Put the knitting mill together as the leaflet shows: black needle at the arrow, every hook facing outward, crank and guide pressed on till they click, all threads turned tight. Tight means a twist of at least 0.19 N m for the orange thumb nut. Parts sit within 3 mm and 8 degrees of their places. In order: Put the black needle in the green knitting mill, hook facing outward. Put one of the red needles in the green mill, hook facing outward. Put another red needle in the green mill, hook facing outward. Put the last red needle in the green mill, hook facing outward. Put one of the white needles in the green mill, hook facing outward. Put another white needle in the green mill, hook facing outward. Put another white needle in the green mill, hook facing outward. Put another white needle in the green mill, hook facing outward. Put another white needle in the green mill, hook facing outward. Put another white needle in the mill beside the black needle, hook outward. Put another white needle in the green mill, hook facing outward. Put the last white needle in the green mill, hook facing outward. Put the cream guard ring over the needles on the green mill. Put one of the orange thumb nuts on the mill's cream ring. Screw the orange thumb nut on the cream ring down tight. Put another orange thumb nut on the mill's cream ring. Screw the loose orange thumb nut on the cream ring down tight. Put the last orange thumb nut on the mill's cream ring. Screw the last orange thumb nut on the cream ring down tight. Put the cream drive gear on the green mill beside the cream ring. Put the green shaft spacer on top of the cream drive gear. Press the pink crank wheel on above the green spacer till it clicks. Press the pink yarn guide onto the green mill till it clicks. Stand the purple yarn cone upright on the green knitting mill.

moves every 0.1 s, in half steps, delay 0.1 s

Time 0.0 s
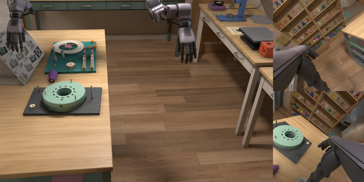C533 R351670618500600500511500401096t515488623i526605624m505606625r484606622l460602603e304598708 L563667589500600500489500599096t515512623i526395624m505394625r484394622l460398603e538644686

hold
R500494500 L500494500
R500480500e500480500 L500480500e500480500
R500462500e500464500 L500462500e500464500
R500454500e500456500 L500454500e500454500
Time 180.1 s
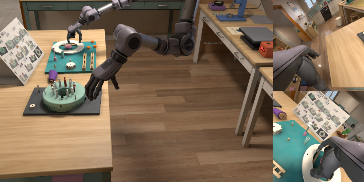C533 R400713732499600498403499476036t515511624i524582626m505543574r489540566l473538559e498632746 L473656488500600500588500547096t515512623i526395624m505394625r484394622l460398603e553633547

R522520591502500499500
R513522555
R506526525502500499500
R502518506
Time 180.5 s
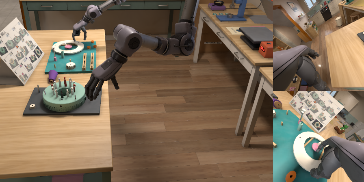C533 R405717750500600499403500477036t515511624i524582626m505543574r489540566l473538559e497627752 L473656488500600500588500547096t515512623i526395624m505394625r484394622l460398603e553633547

hold
hold
hold
hold
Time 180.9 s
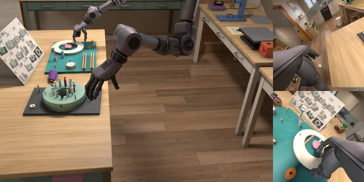C533 R405720751500600500403500477036t515511624i524582626m505543574r489540566l473538559e496628751 L473656488500600500588500547096t515512623i526395624m505394625r484394622l460398603e553633547

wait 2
R498520501
R497540500
R498544497
R499534498
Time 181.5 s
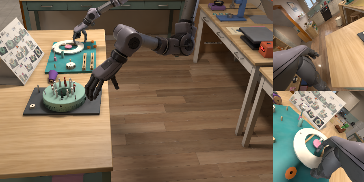C533 R405724751500600500403500477036t515511624i524582626m505543574r489540566l473538559e494630747 L473656488500600500588500547096t515512623i526395624m505394625r484394622l460398603e553633547

R501518502
R501506502
hold
Rt500504500i500497500
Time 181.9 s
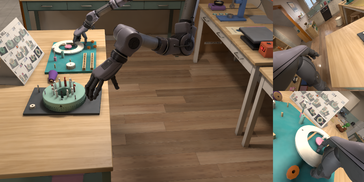C533 R405728751500600500403500477036t515511624i524582626m505543574r489540566l473538559e491632743 L473656488500600500588500547096t515512623i526395624m505394625r484394622l460398603e553633547

Rt500506500i499495500
hold
Rt500504500i499495500
Rt500503500i499495500
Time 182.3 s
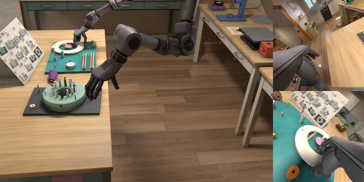C533 R405728751500600500403500477029t515517624i523577626m505543574r489540566l473538559e491632743 L473656488500600500588500547096t515512623i526395624m505394625r484394622l460398603e553633547

Rt500503500i499495500
Rt500504500i499495500
Rt501502499i500497499
Rt501510498i499490497m500500498r500500498l500500499
Rt502518496i499483495m500500497r500500497l500500497
Rt501520496i498481495m500500497
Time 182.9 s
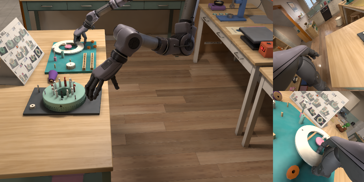C533 R405728751500600500403500477024t515519624i523572625m505543574r489540565l473538559e491632743 L473655488500600500588500547096t515512623i526395624m505394625r484394622l460398603e553633547

Rt502520496m500500497r500500497l500500498
Rm500500497r500500497l500500498
Ri498481495m500500497l500500498
Rm500500497r500500497l500500498
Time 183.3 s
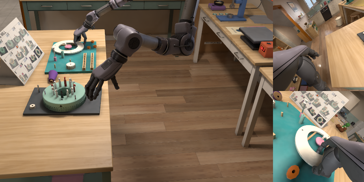C533 R405728751500600500403500477022t514520624i523571625m505543570r489540561l473538556e491632743 L473655488500600500588500547096t515512623i526395624m505394625r484394622l460398603e553633547

R500492500
R500476500m500500497r500501497l500501498
R498454501
R498434501m500500497r500501498l500501498
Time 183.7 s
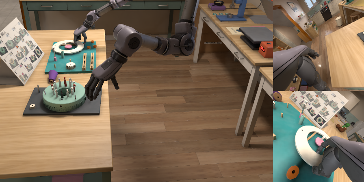C533 R405726751500600500403500477022t514520624i523571626m505543566r488541558l473538554e493631745 L473655487500600500588500547096t515512623i526395624m505394625r484394622l460398603e553633547

R506426491500492500500
R519432471500478503500
R534448448497458502500t504519496m500501499r500501499l500501499
R547462428497442502500
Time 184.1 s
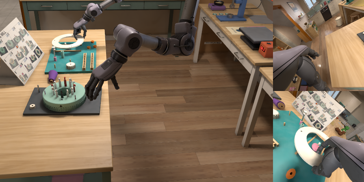C533 R406713749500600501405500470022t513521624i523571626m505543564r488542556l473539552e499623757 L473656488500600500588500547096t515512623i526395624m505394625r484394622l460398603e553633547

R552468422497434502500
R553474424497432502500
R544478435498434501500
R530484453496438501500
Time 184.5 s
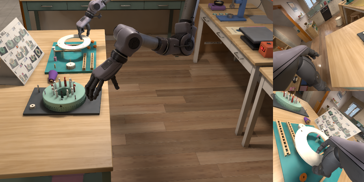C533 R417706734499600500426499432023t514521624i523571626m505544563r488543555l472540551e500612765 L473656488500600500588500547096t515512623i526395624m505394625r484394622l460398603e553633547

R522486462494436499500
R518486464494432499500
R523486461494424499500
R525486459494420499500
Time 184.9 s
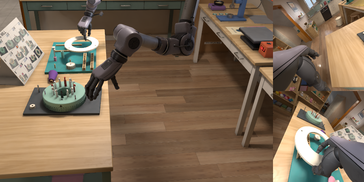C533 R422703725499600498464498407023t514521624i523571626m505544563r488543555l472540551e495611765 L473656488500600500588500547096t515512623i526395624m505394625r484394622l460398603e553633547

R525484459496420501500
R524486458494420499500
R524486458494422499500
R522486459494424499500
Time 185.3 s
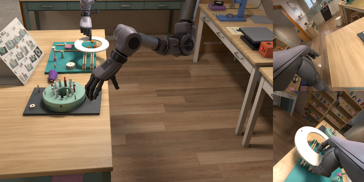C533 R428700717501600496520496402023t514521624i523571626m505544563r488543555l472540551e490618758 L473656488500600500588500547096t515512623i526395624m505394625r484394622l460398603e553633547

R521488467496436498500t505519496i498480494m500501500
R514492475496454498500
R508496484497474500500
hold
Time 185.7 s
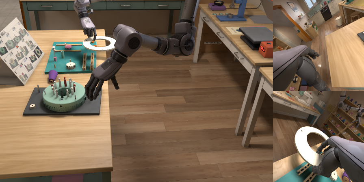C533 R432698711503600495560495420023t515520624i523571626m505545563r488543555l472540551e487626748 L473655487500600500588500547096t515512623i526395624m505394625r484394622l460398603e553633547

R500500497499496498500
hold
hold
hold
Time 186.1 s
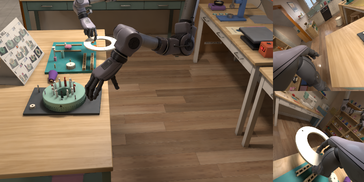C533 R433698710503600495564494424023t515520624i523571626m505545563r488543555l472540551e487627746 L473655488500600500588500547096t515512623i526395624m505394625r484394622l460398603e553633547

hold
hold
R500498497
R500500497499500498500
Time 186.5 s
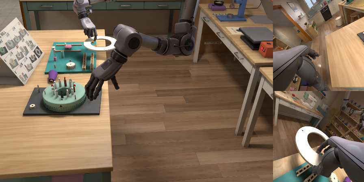C533 R433698710503600495564494424023t515520624i523571626m505545563r488543555l472540551e487627746 L473656488500600500588500547096t515512623i526395624m505394625r484394622l460398603e553633547

hold
hold
hold
R500498500 B503501504
